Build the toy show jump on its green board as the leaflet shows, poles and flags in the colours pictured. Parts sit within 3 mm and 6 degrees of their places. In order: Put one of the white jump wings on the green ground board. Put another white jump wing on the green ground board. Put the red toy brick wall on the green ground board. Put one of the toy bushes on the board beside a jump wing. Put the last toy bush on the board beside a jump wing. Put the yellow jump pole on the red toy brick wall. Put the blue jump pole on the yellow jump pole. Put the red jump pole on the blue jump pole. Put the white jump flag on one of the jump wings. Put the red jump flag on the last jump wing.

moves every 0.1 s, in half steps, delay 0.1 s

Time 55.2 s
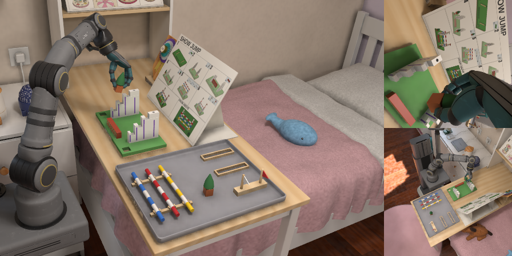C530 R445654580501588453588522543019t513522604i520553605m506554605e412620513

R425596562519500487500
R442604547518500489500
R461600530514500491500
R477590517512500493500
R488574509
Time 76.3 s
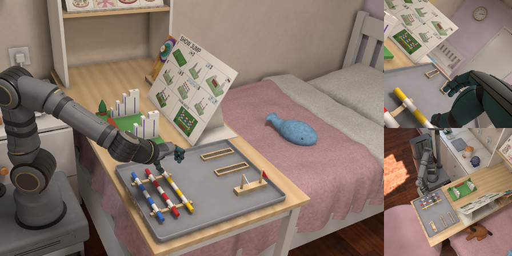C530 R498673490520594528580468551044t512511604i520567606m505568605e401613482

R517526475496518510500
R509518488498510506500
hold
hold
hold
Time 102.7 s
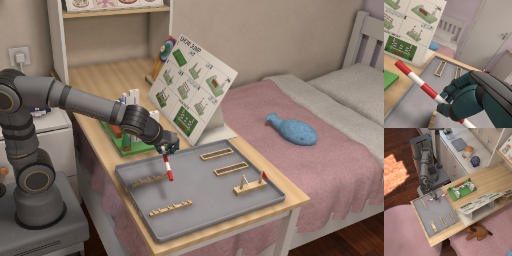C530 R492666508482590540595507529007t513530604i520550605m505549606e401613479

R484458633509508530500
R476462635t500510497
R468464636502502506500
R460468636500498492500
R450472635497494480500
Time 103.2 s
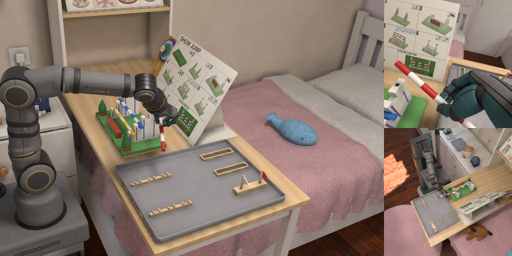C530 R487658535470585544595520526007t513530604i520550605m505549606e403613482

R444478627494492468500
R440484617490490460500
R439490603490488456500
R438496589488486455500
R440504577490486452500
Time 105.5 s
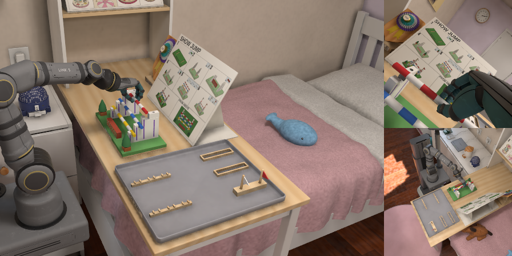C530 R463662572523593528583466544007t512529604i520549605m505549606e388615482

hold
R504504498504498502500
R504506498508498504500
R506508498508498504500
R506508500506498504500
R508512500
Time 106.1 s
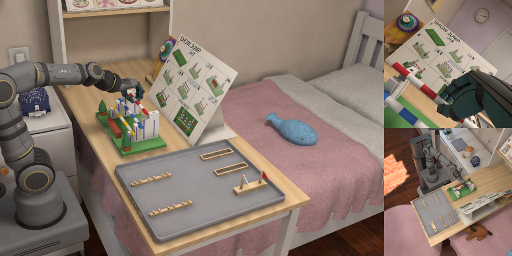C530 R463662572522592531583466543007t512529604i520549605m505549606e388615482

R508514502
R510514502
R510512504
R510512502
R506514500
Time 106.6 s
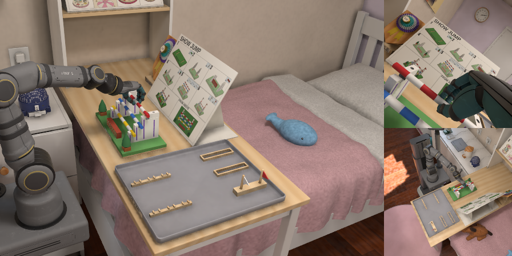C530 R464665573521592532583466543007t512529604i520549605m505549606e389614483

R504514498
R502514498
R502512498
R502510498
R502508498
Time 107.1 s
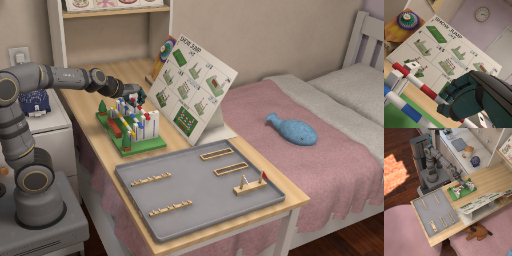C530 R464668573521592532583466544007t512529604i520549605m505549606e389614484

hold
hold
hold
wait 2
R502500498t500505499i500498499m500497499
R502498498t500499500i500501500m500501500
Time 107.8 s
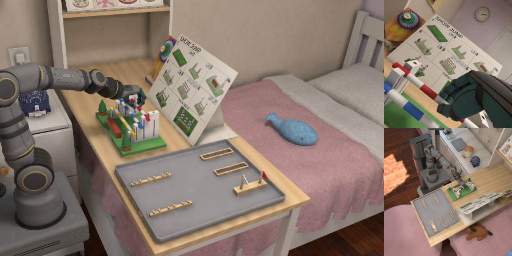C530 R464668573521592532583466543007t512529604i520549605m505549606e389614484

hold
R502494498t500498500i500502500m500502500
R500486496t500498500i500502500m500502500
R500478492t500497500i500503500m500503500
R505470484496500496500t500494500i500506500m500506500
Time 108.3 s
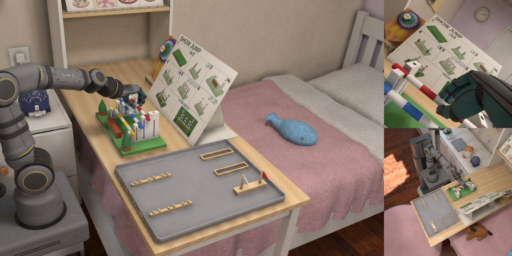C530 R464667573521592532583466543013t512527604i520552605m505552606e388615483

R515468475492500492500t501495500
R534466458487500487500
R551468441483502483500
R572472422479502479500m500501499
R588476410473504477500
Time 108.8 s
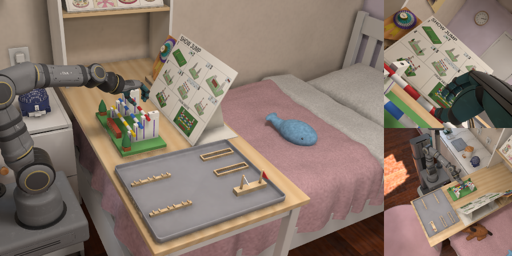C530 R469660565528592526581463546023t513522604i520557605m505557606e387615480

R599482403471506475500
R603486401469506475500
R605492401469508477500
R607496401469510481500
R607498401471512483500
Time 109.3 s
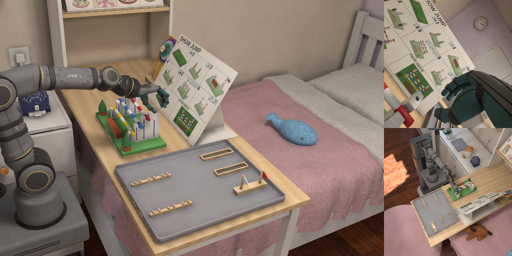C530 R489657546544590506576460551024t513521604i520557605m505558605e391614481

R609502401471512485500
R609504401471514489500
R609508403472514493500
R611510403472516497500
R611514403474516501500
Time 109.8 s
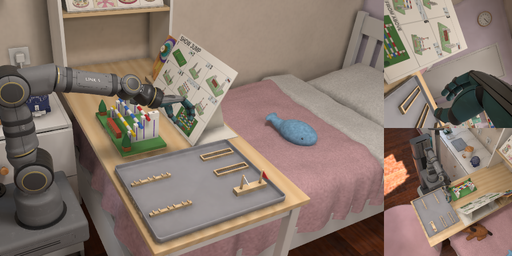C530 R511657526550585484578464552024t513521604i520557605m505558605e402613485

R614516404474516507500
R614520404475516511500
R614524406477516515500
R610528411477516517500
R600530419481514519500
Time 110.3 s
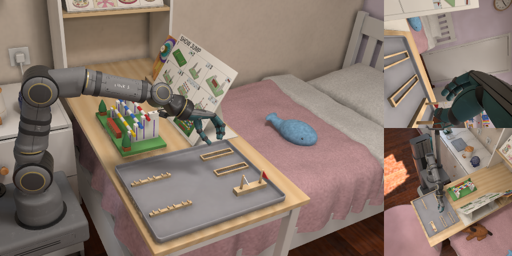C530 R531660509543583466584476549024t513521604i520557605m505558605e417614488

R589532430483512519500
R573532444485510519500
R560530457487508517500
R543524470491506514500
R529520481492506510500
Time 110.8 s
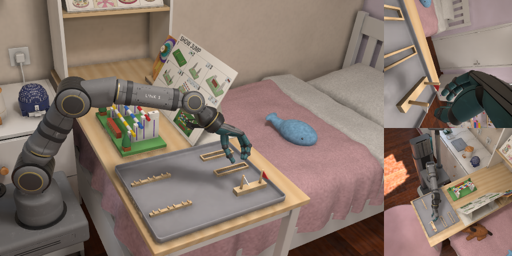C530 R548667494528583452590495543024t513521604i520557605m505558605e439623489

hold
R510508496498502504500
hold
hold
hold
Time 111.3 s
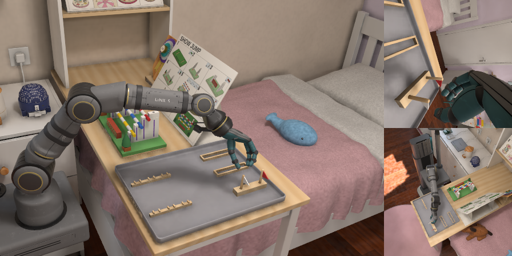C530 R551668492523583449591500541024t513521604i520557605m505558605e441625490

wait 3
R504502500
hold
hold
R508520494500496500500t500501500i500499500m500499500
R513538487500494500500t500505499
R515554481500492500500t500502500
R515558479t500502500
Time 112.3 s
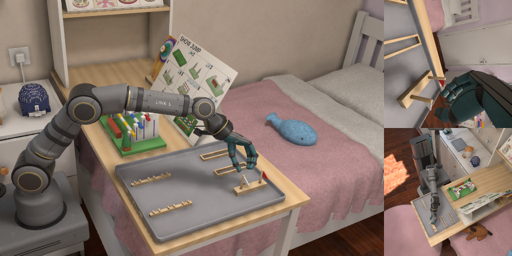C530 R552672491524583449590500543021t513524604i520556605m505557605e442626489

R513554481502496500500t500505499i500497500m500497500
R511544483t500499500i500501500m500501500
R510528490t500504499i500498500m500498500
Rt500498500i500499500
Rt500502500
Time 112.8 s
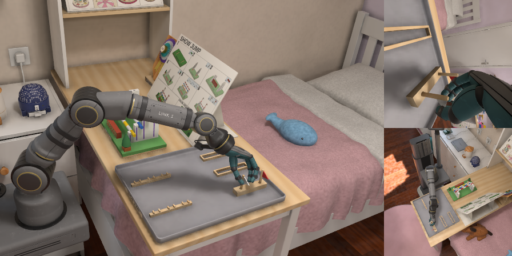C530 R553680488525583451589499545016t513526604i520555605m505556605e444627488

Rt500506499i500497499m500497499
Rt500498501i501500500m500500501
Rm500500501
Rt500501501i500497501m500496501
Rm500495500
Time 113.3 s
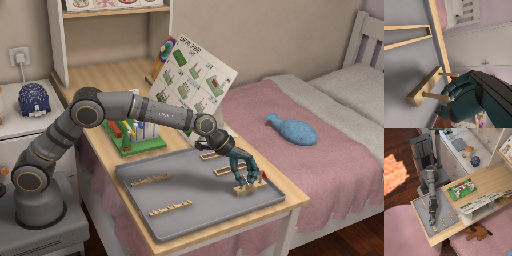C530 R554681488526583451589499545015t513526604i520554605m505554606e444627488

Rt500505500i500495500m500494499
Rt500505500i500494500m500494500
Rt500504500i500494500m500495500
Rt500505500i500494500m500495500
Rt500505500i500495500m500495500
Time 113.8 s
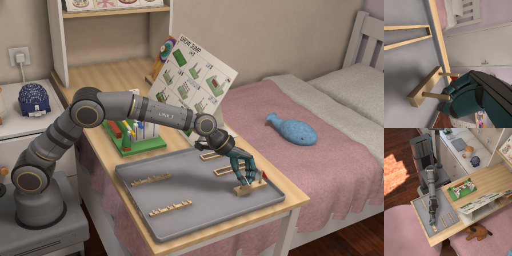C530 R554680488526583451589499545000t513532605i520546606m505545606e444627488

Rt500502499i499498499m500499499
Rt501506497i499497498m500498498
Rt501509496i499496498m500497497
R502496498i499497499
R502482498i499496499
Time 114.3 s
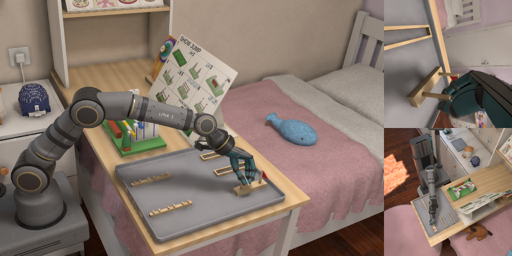C530 R554680488526583451589499545000t513534604i520544605m505545605e444627488

R504472500m499496499
R504468500i499495498
R502470504
R498474510498502502500
R489474525496504504500
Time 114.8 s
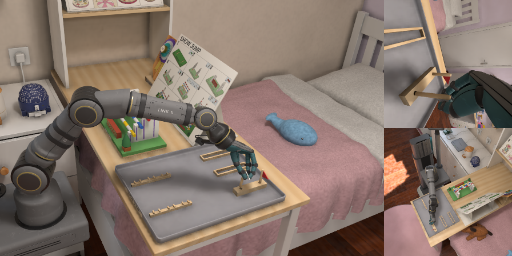C530 R553674489525583451589499545000t513534604i520544605m505544605e443627488

R480470541494506504500
R467462562492508504500
R454456580490510506500
R443450597490510506500
R435450603490510508500
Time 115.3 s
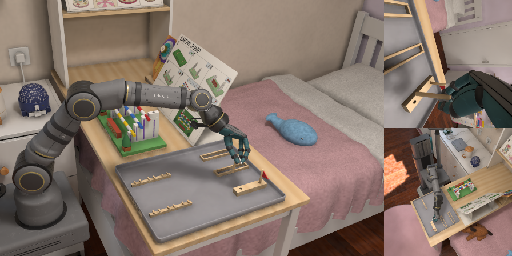C530 R545667501520581445592505540000t513534604i520544605m505544605e439624494

R429452608492510506500
R423456608492508506500
R421458608492508506500
R419462608
R417466608494504504500
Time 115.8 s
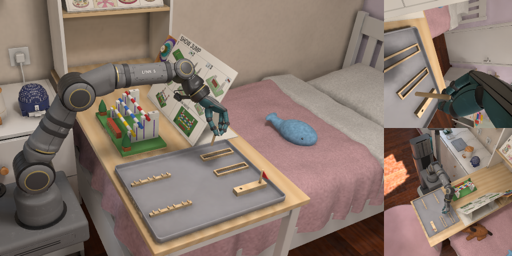C530 R529657523514579440593510534000t513534604i520544605m505544606e433622501

R415468608496504504500
R413472608
R411476608
R409478606500498500500
R407480605
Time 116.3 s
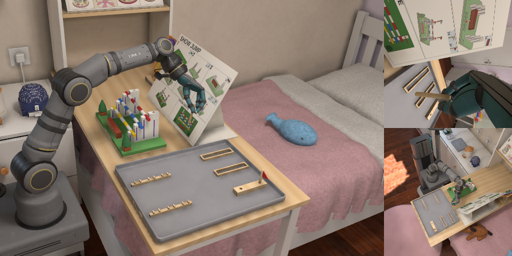C530 R511651544512578438594512533000t513534604i520544605m505544606e428622508

R407482605502496498500
R407486603502496498500
R405490603504494498500
R403492601504492498500
R401494601506492496500
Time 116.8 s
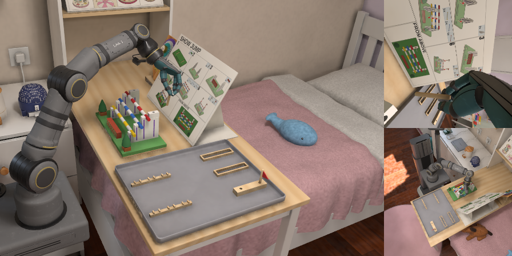C530 R491648565516579440593509537000t513534604i520544605m505544606e423624515

R401496601506490496500
R403500597508490494500
R406504593508490494500
R416506582506492496500
R425508572506492496500
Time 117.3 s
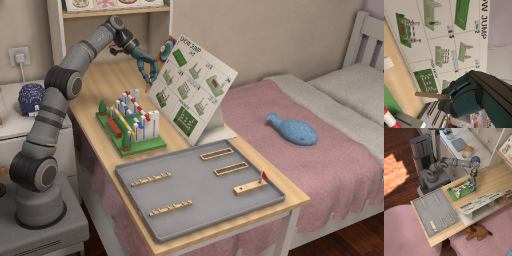C530 R471647585523581445590504543000t513534604i520544605m505544606e418628524

R441512557506492496500m500495498
R452514542
R469514527504496498500
R483516517
R492514506502498500500
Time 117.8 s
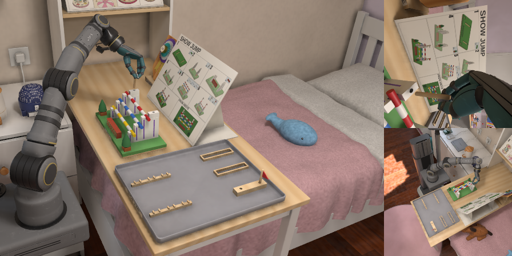C530 R462650594527582449589500546000t513533604i520544605m505544606e414631529

R498510502
hold
hold
hold
R502504498501494488500
R500504496503488476500
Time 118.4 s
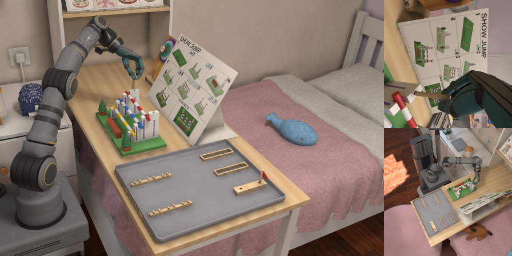C530 R461651594528581449588499547000t513533604i520544605m505544606e414630528

R498504496
R500504496501492486500
hold
hold
hold
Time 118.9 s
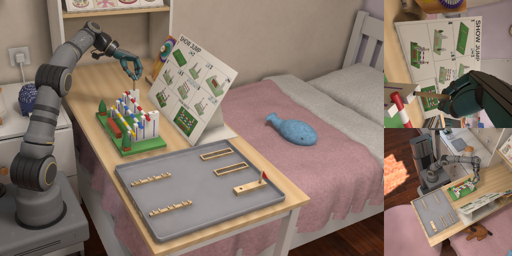C530 R461651594539578452585490552000t513533604i520544605m505544606e412626523

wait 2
R504500500500502500500
R504502500
R504506500
R504508498500502502500
R502512498
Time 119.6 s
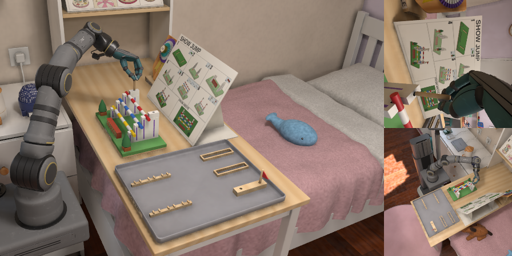C530 R461652594539578451585490551000t513533604i520544605m505544606e412627524

R502514498
R502516498502500500500
R502516498
R502516496504498498500
R502516496506496498500
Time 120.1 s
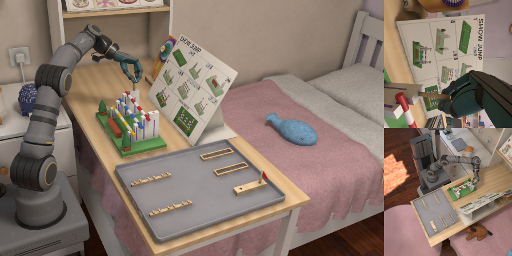C530 R461654594538579452586489551000t513533604i520544605m505544606e412626523

R502516496508494498500
R502512496508496498500
Rt501507498m500495497
hold
hold
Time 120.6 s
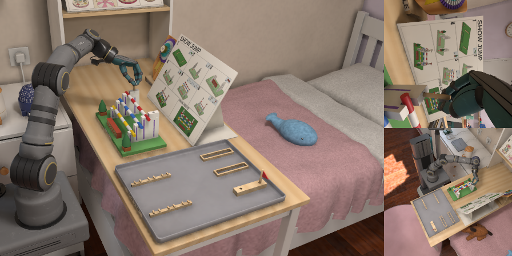C530 R461656593541580456584486552000t513533604i520543605m505543605e411624520

R504502498
hold
Rt501505498i499498499m500498498
Rt500501500i500499500m500499500
Rt500499500i500501500m500501500
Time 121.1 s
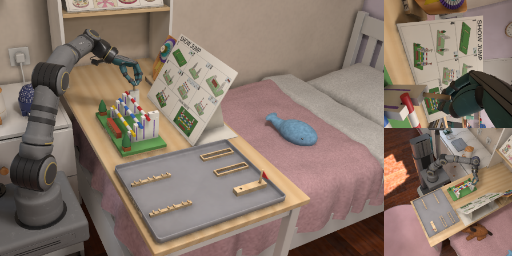C530 R461656593541580456584486552000t513533604i520544605m506544605e411624520

Rt500498500i500502500m500501500
Rt500498500i500502500m500502500
Rt500497500i500503500m500503500
Rt500493500i500508500m500509500
Rt500492500i500510500m500510500
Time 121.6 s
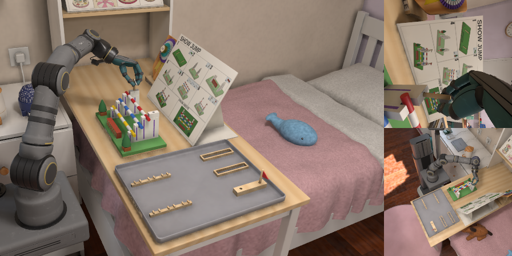C530 R461656593541580456584486552007t513528605i520548605m506548605e411624520

Rt500494500
hold
hold
hold
R502498500
R500488502
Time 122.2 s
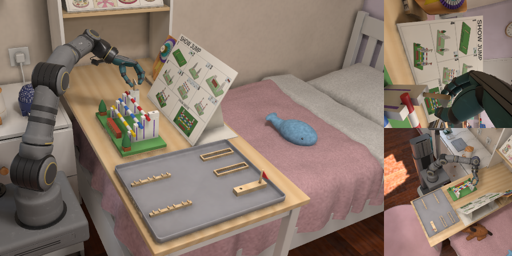C530 R461656593541580456584486552021t513523605i520556605m506556605e411624520

R500478502500498502500
R506470496498498504500
R517470485494496506500
R538472466490494508500
R558476447489492513500
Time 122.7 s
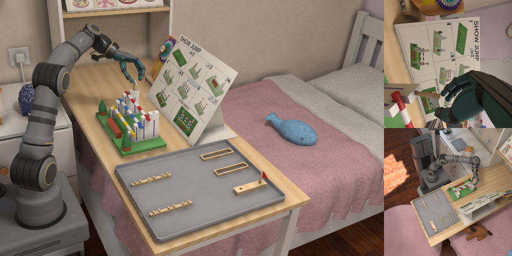C530 R463651592540580455583489554021t513523605i520556605m506556605e412623519

R581482426487490515500
R594490411485490517500
R603496403485490517500
R607500401485490517500
R609504399485492517500
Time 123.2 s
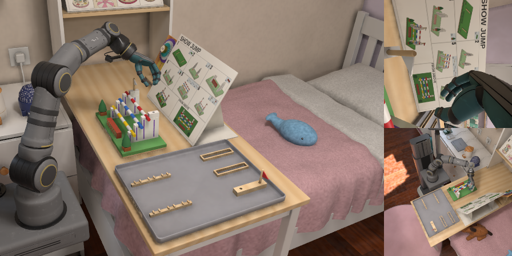C530 R480649575534579450580504560021t513523605i520556605m506556605e415619509

R611506399487492515500
R611510399489494513500
R611512399490494510500
R611514399492496510500
R611518401492498508500
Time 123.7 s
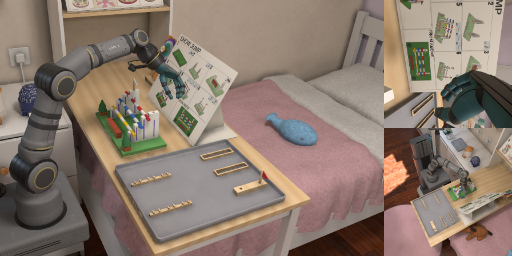C530 R502650555530578444576516563021t513523605i520556605m506556605e421618504

R611518401494500506500
R611520401498502504500
R611522401500504502500
R611524403502506500500
R611526403504506498500
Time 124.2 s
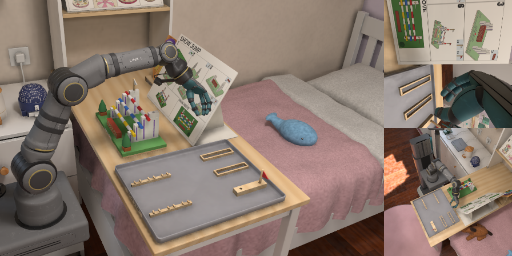C530 R524654535526578442576520562021t513523605i520556605m506556605e430621502

R613528402508508496500
R613530402510510494500
R614530404512512491500
R612534407512512489500
R608534411513512487500
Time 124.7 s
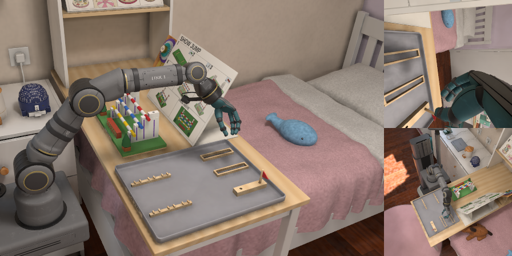C530 R546660516525580446581513557021t513523605i520556605m506556605e443629499

R600536419513514487500
R589534428513512487500
R575532442514512489500
R560528453512510491500
R545524468510508492500
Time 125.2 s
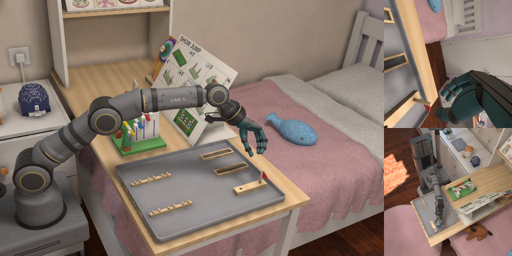C530 R563666503526583451586502550021t513523605i520556605m506556605e455640495

R531518478508506494500
hold
R512506495
hold
hold
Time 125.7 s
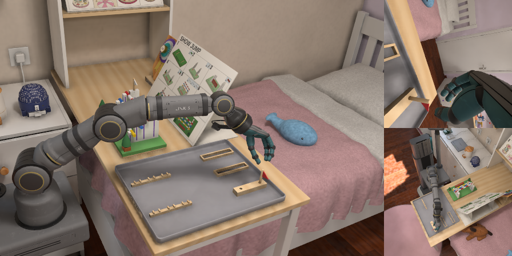C530 R566669500528584453588498548021t513523605i520556605m506556605e457642494

R512518493498502500500t500501500i500499500m500499500
R515536487498504500500
R519552483
R519558481498504502500t500501500
R517552481
R513542485
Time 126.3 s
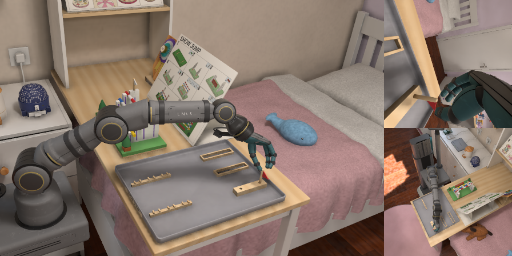C530 R568676498526584452589499546019t513524605i520555605m506555605e458644494

R510528490
hold
hold
hold
hold
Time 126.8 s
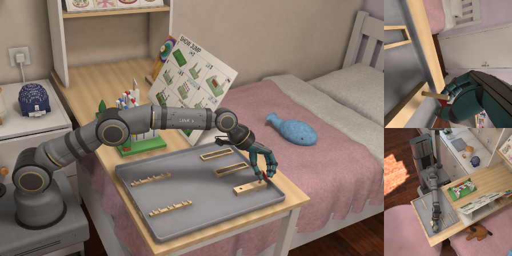C530 R569680496526583451589499546018t513524605i520555605m506555605e459645494

Rt500503500i500497500m500497500
Rt500505500i500495500m500495500
Rt500505500i500495500m500495500
Rt500505500i500495500m500495500
Rt500505500i500495500m500495500
Rt500505500i500494500m500494500
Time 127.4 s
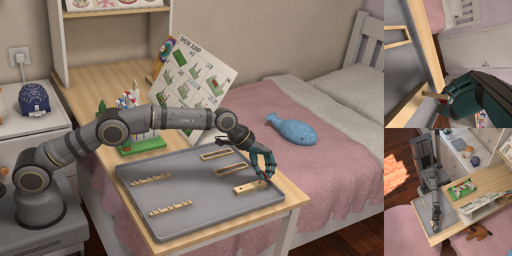C530 R569680496526583451589499546005t513530605i521548606m506548605e459645494

Rt500505500i499494500m500494500
Rt500505500i499495500m500495500
Rt500503499i499498499m499499499
Rt501508497i499497498m499498498
R506500500t501509496i499497498m499497497
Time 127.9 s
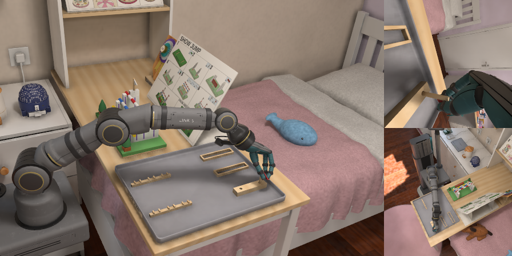C530 R569680496526583451589499546000t513532605i520543606m505545606e459645494

R506488500t501512496i500497499m500494498
R506476500
R506468500t501511497i499497499
R504468500i499497499
R498472504
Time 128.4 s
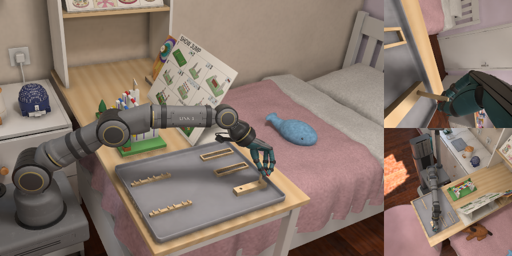C530 R569676496526583451589499546000t512532605i520542606m506543606e459646493

R490476510498498498500
R475472523496498498500
R460464536494498498500
R438452551494496498500e427418516
R421446562494496498500
